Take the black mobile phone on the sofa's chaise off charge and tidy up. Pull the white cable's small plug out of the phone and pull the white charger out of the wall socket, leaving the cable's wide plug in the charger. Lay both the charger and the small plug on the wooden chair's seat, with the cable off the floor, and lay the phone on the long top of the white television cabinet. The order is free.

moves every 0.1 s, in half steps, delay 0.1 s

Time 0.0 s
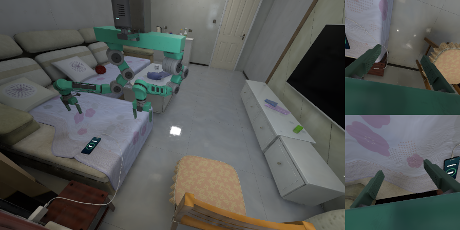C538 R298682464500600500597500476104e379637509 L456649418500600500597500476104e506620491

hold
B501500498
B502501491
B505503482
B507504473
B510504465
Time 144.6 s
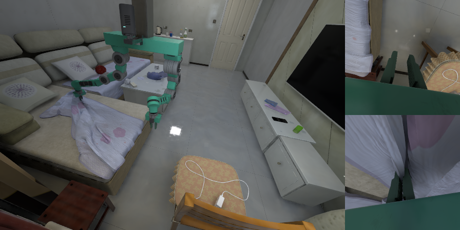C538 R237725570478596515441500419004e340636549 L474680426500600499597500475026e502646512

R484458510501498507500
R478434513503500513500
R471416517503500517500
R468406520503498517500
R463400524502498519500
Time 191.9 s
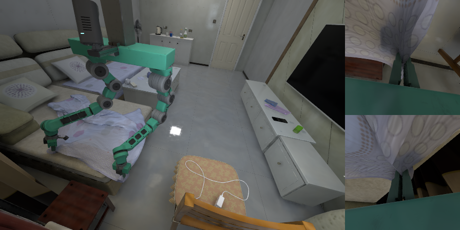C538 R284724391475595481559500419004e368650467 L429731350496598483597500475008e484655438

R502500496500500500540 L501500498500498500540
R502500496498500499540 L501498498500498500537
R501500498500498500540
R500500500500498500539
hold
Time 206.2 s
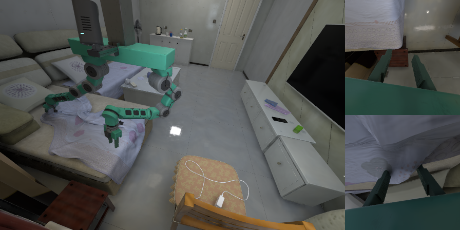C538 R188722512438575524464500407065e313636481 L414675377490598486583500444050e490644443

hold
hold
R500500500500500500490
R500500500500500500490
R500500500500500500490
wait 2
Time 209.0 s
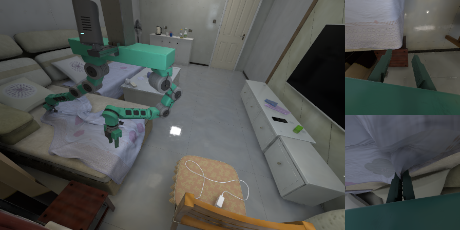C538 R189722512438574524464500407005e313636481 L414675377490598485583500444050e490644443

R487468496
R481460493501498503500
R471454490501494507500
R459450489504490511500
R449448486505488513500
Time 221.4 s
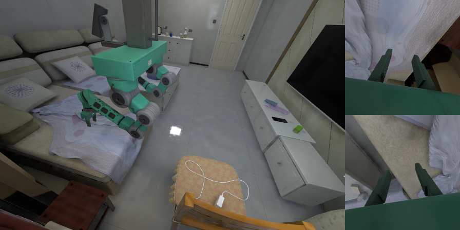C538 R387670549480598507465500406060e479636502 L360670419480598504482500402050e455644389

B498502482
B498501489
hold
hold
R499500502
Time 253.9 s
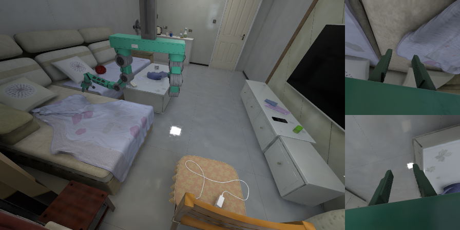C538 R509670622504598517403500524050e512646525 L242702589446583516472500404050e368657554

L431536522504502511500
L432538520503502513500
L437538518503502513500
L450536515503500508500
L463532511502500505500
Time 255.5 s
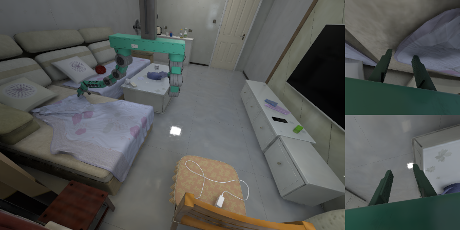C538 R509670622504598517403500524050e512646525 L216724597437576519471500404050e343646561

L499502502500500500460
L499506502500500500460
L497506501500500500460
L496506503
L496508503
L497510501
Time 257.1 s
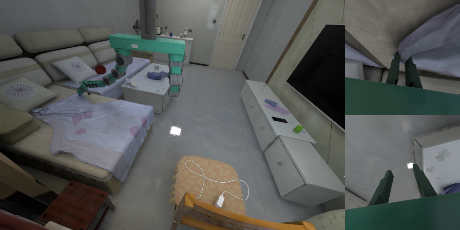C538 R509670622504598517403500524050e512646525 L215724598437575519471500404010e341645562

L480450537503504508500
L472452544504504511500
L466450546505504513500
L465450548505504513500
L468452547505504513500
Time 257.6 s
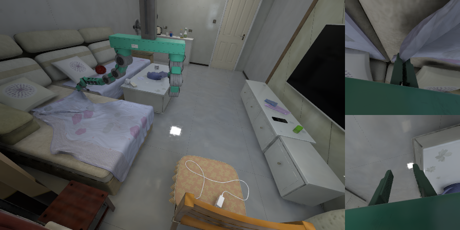C538 R509670622504598517403500524050e512646525 L210712607432570522469500405004e339642564

L468452547505504513500
L469454545505504513500
L466452546506506514500
L474462539504506511500
L481470529503504508500
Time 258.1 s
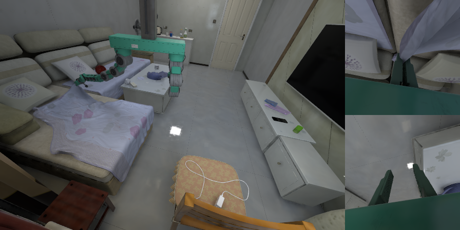C538 R509670622504598517403500524050e512646525 L201700618425561528465500406004e334635569

L491484513
hold
L500500500
hold
hold
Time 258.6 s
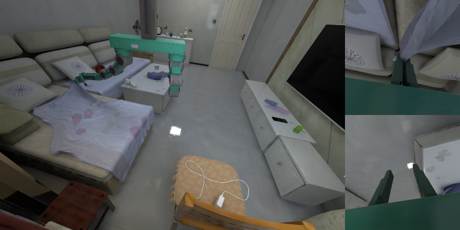C538 R509670622504598517403500524050e512646525 L199696622424558529464500407004e332633571

hold
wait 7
L499500502500500500540
L499500502500500500540
L499498502500500500540
L499498502500500500540
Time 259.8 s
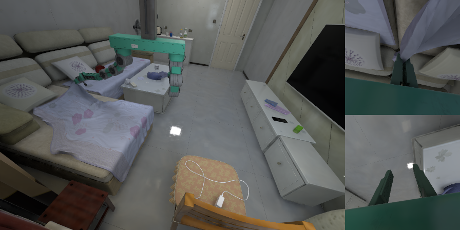C538 R509670622504598517403500524050e512646525 L199696622424558529465500406004e332632571

L499500502502500501540
L502502501500500500540
L503502499500500500536
hold
hold
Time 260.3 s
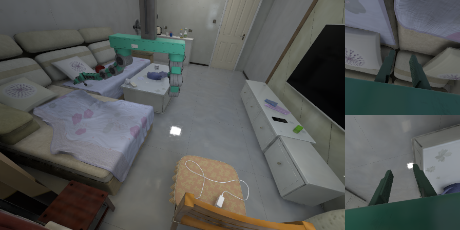C538 R509670622504598517403500524050e512646525 L199696622424558529465500406042e332633571

hold
hold
L505496498498500499500
L516488495497500496500
L532476489497500492500
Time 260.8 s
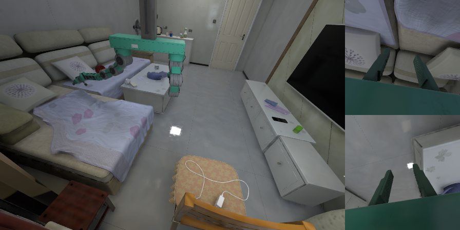C538 R509670622504598517403500524050e512646525 L199696622424558529465500406060e332633571

L548466484496500489500
L559460480495498487500
L564458478495498487500
L570464477494498486500
L576474473495500484500
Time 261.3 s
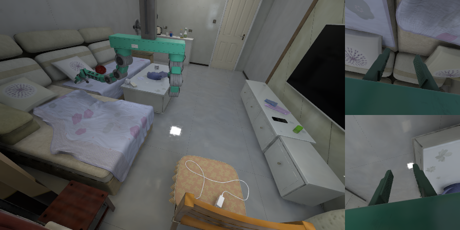C538 R509670622504598517403500524050e512646525 L211687618429565526465500406060e344643566

L589488464493500483500
L605502454494502481500
L619512450494502481500
L622514447492502480500
L622514447492502480500e581532467
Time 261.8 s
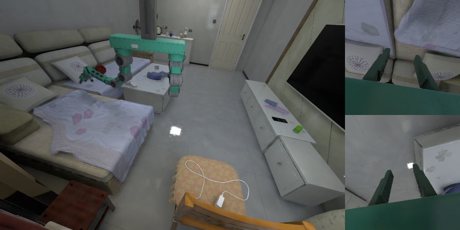C538 R509670622504598517403500524050e512646525 L236684608439576523465500406060e361652559

L621514446492502480500
L621516446492502480500
L622514447492502480500
L622516447492502480500
L622514447493502479500
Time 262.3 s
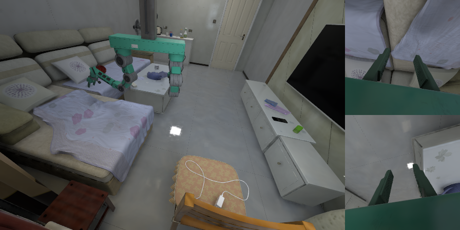C538 R509670622504598517403500524050e512646525 L267687594453586518463499407060e383658551

L621514446495502479500
L622514447494502481500
L623516445492502480500
L623514445492502480500
L617512449492502480500
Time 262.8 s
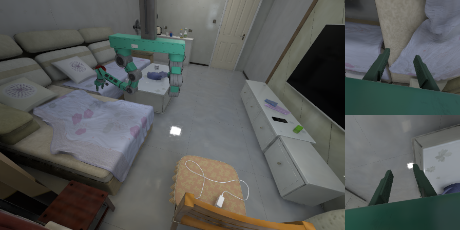C538 R509670622504598517403500524050e512646525 L298690580467594513461499408060e406656543

L608512453494502481500e579480481
L585510464495502484500
L559508476496502489500
L531506486
L512502495499500497500
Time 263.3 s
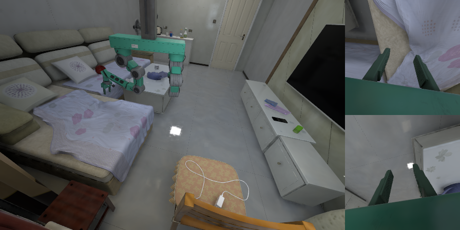C538 R509670622504598517403500524050e512646525 L322692569480598509459500409060e424650538

hold
hold
L500502500
L498502499
L489508499
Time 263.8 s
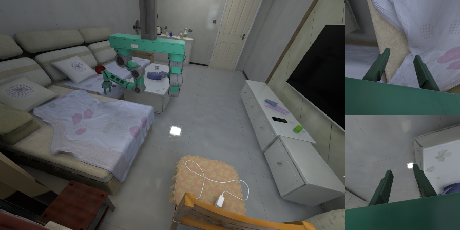C538 R509670622504598517403500524050e512646525 L324692569481598508459500409060e425650538

L476514499500502500500
L455526500501504503500
L437538500501504503500
L424546500501506503500
L418548499501506503500
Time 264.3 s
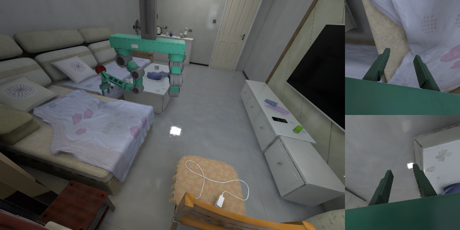C538 R509670622504598517403500524050e512646525 L315698569481598509457500409060e418653541

L418550499501506503500
L420550500501506503500
L432548502
L445546502501504503500
L463542502
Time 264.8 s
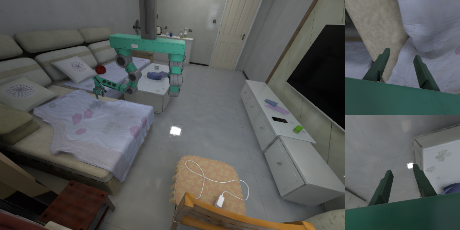C538 R509670622504598517403500524050e512646525 L295711569480597511453500412060e401659546

L477542502
L487540505
L489540504
L491536505
L494526504
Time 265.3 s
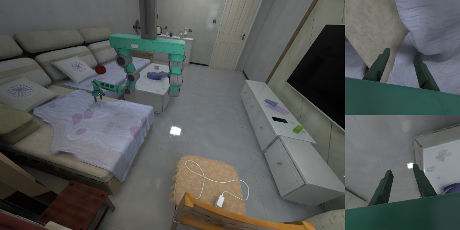C538 R509670622504598517403500524050e512646525 L289721570479597512452500412060e395660547

L498514504
hold
hold
L500502500500500500460
L500502500502500501460
L501502503502500501460
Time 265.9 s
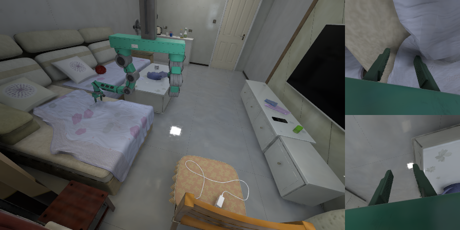C538 R509670622504598517403500524050e512646525 L288725570479597511452499412060e395661547

hold
L502502501501500498460
L500502500501500498460
L500500500500500500464
hold
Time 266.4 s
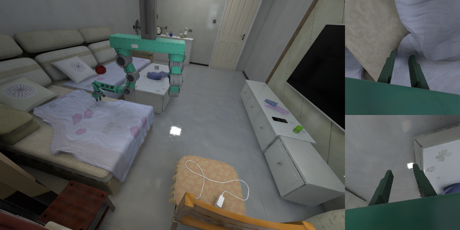C538 R509670622504598517403500524050e512646525 L288725570479597512452500412027e395661547

hold
hold
hold
hold
hold
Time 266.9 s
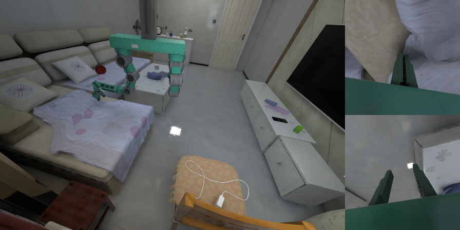C538 R509670622504598517403500524050e512646525 L288725570479597512452500412003e395661547

hold
hold
L502494501
L501484503
L501472507
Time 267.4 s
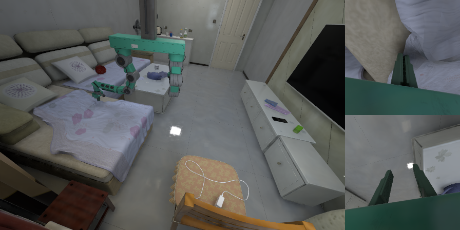C538 R509670622504598517403500524050e512646525 L288724570479597511452500412002e395661547

L503460513
L505454518500498500500
L507454526500496500500
L511458537500492500500
L514464545501490498500
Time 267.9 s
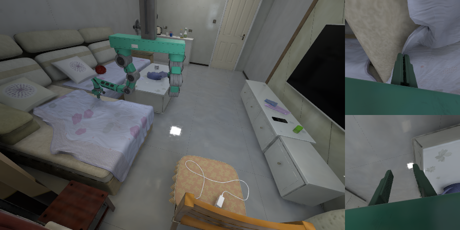C538 R509670622504598517403500524050e512646525 L289715574478597511453500412002e395660547

L516468548501490498500e496502500
L515468550500490500500
L513474542500492500500
L511482532501494498500
L506490519501496498500
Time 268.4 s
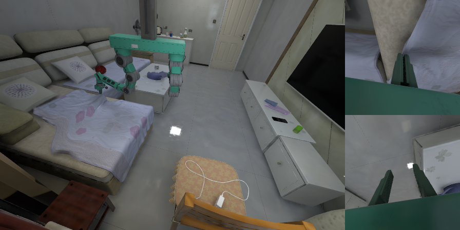C538 R509670622504598517403500524050e512646525 L293706585477597509461499408002e394659546

L503496508
hold
L501500503
hold
hold
hold
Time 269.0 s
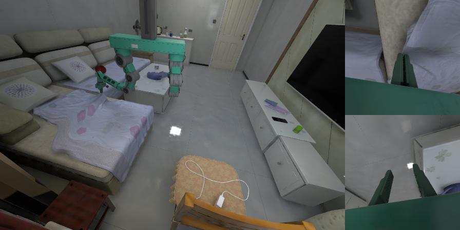C538 R509670622504598517403500524050e512646525 L293705588478597509462500407002e394659547

hold
L500500500
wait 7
L498508499
L496518496
L493530492
L490534488
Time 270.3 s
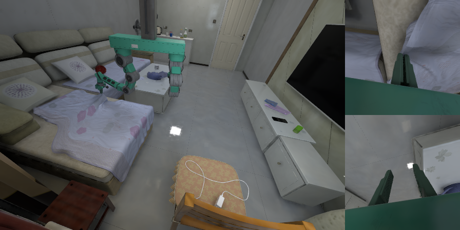C538 R509670622504598517403500524050e512646525 L293708587478597509462500407002e394659547

L490536484
L488534479
L487532476
L488526479
hold
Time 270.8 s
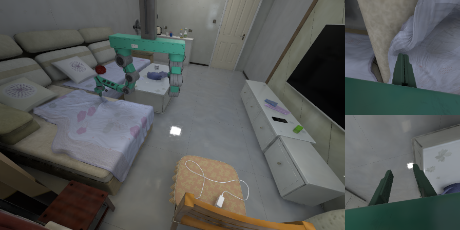C538 R509670622504598517403500524050e512646525 L290716582478597509462500407000e393660547

hold
hold
L504492500500500500540
L510476498500500500540
L516452499500500500540
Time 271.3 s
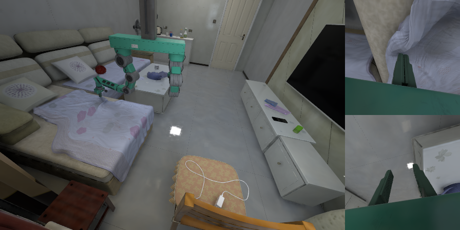C538 R509670622504598517403500524050e512646525 L290716581478597509462500407000e394660547

L524432501500500500540
L536426504500504500540
L548430511500510500540
L571444524499520497536
L593456537499530497500
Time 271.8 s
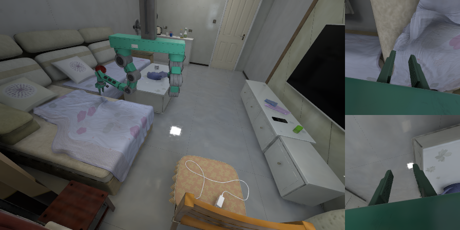C538 R509670622504598517403500524050e512646525 L299699583478597510458500409037e399658545

L608468547499536497500
L614474550498538499500
L616476551498540499500
L615474552499540497500
L615474552499540497500
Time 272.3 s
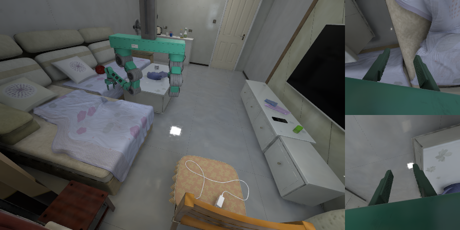C538 R509670622504598517403500524050e512646525 L327691595482597515431499427060e412653535

L616474551499542497500e504496442
L617476551499542497500e488500443
L616476551499540497500e470506452
L617476551499540497500e457504461
L617474551499540497500
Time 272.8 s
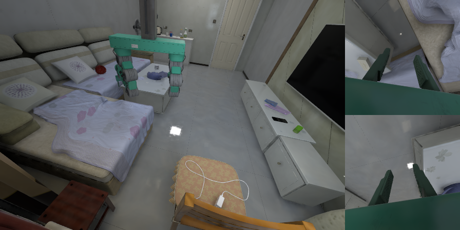C538 R509670622504598517403500524050e512646525 L356684607489598519410498456060e412651520

L617476551500542496500
L617476551499542497500
L610478548499538497500
L596480541499532497500
L572486531499524497500
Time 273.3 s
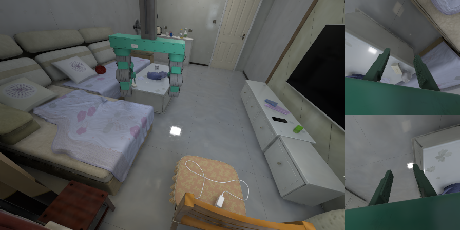C538 R509670622504598517403500524050e512646525 L385678619496598521401499488060e397651519

L547490519501516498500
L522496509501508498500
hold
hold
hold
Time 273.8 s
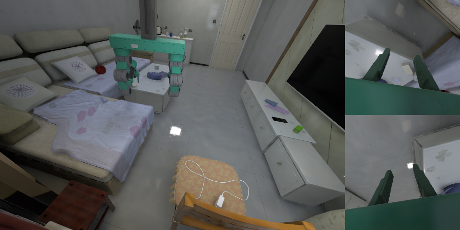C538 R509670622504598517403500524050e512646525 L393676623499598521400500498060e393652523

hold
hold
L500498500
L500496500
L500496500
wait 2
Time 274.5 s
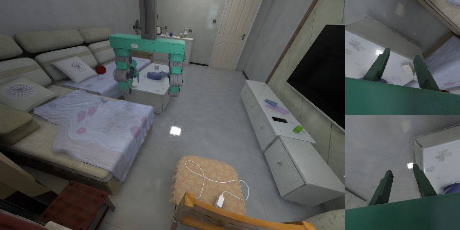C538 R509670622504598517403500524050e512646525 L393675623499598521400500498060e393652523

hold
B499500503
B496500509
B493501516
B489501524
B486501531
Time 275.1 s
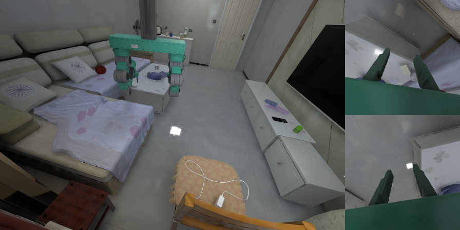C538 R506670622503598517402500520050e512646525 L390675619499598521400500495060e394652520

B483501538
B480501545
B478501551
B475501556
B473501561
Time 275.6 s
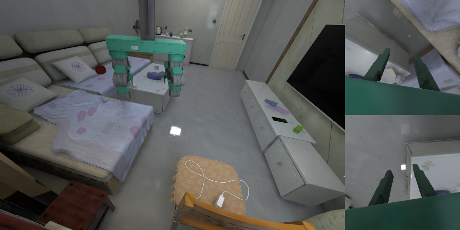C538 R492670620501598517400500504050e514646525 L378675597495598520402500478060e397652502

B471500567
B469500571
B467501575
B466501577
B465501579
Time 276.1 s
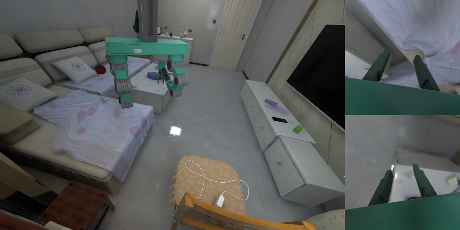C538 R471670611496599517403500477050e517646525 L367675558490598519412500453060e410652473

B463500582
B463500583
B464500582
B464501583
B464501581
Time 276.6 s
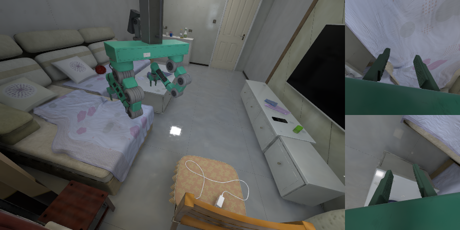C538 R450670593491599515415500448050e520646526 L367675511485598515431500428060e435652443

B464500581
B466500576
B468501574
B469501571
B470501567
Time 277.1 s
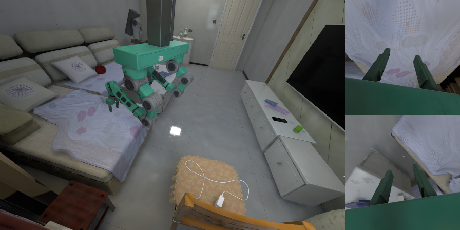C538 R436670571487599511434500425050e523646528 L381675469481598510455500411060e466652424

B472501562
B476501557
B478500552
B480501544
B483501538
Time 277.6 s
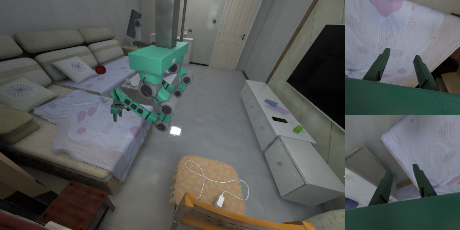C538 R430670553485599508452500412050e524646531 L399675441480598505476500403060e494652416

B486501531
B490501524
B493501517
B496500510
hold
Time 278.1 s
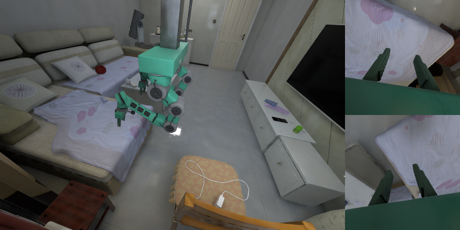C538 R429670545484598507460500408050e525646532 L409675430479598503485500401060e507652414

hold
hold
hold
hold
hold
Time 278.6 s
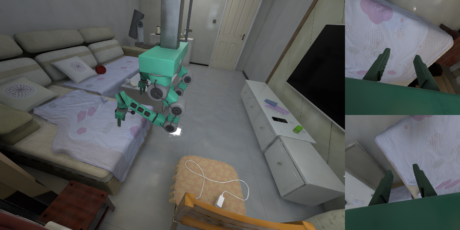C538 R429670545484598507461500408050e525646532 L409675430479598503485500401060e508652414

hold
hold
R495512497500498500530 L496510507500500500520
R489528495499498497500 L492524516499502497500
R478548489498496495500 L483544530499504493500
R469564487498494495500 L474558543500504491500
